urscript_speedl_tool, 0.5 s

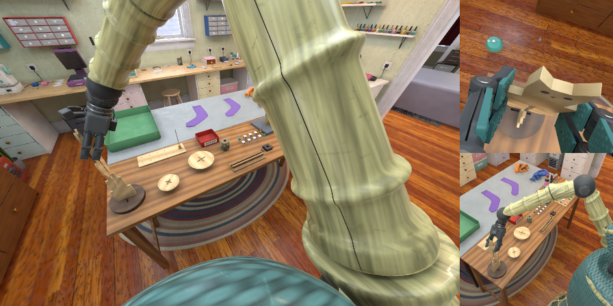R -477 352 408, -48 83 -28, -50 0 86, 55. Base. Camera 667, 0 67 74, 100 0 0

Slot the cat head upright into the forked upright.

speedl(in_tool([-0.075, 0.000, 0.114, 0.00, 0.00, 0.00]), a=5)
rq_move(159)
set_base([0.000, 0.000, 0.000])
